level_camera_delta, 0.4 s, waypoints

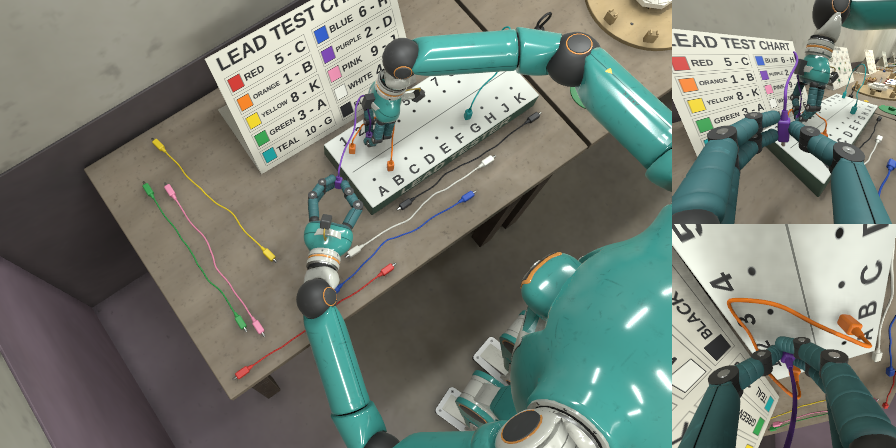R 68 1267 629, -20 97 -15, 32 -8 -94, 0, tips 0 -10 145, 12 -1 143, -12 13 148. L -3 1185 475, 16 15 98, 99 0 -16, 9, tips 0 13 144, 12 -12 147, -12 -13 146. Base. Camera 1351, 0 95 32, 100 0 0

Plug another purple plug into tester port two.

R500500500t500510495i500500500m500485494 L490523482499502500491t500491496i500510496m500506498 B500500500
